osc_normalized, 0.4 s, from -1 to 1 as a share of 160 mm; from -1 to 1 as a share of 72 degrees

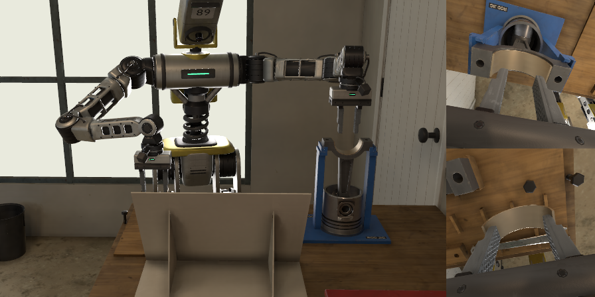R 350 -170 108, 0 1 -100, -17 -98 -1, 57. L 514 390 326, 0 0 -100, -17 -98 0, 34. Base. Camera 1928 -198 737, -94 15 -30, 15 99 0

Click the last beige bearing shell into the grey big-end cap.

[0.409, 0.445, 0.158, 0.015, -0.003, -0.001, -0.09, 0.000, 0.000, 0.000, 0.000, 0.000, 0.000, 0.38, 0.000, 0.000, 0.000]
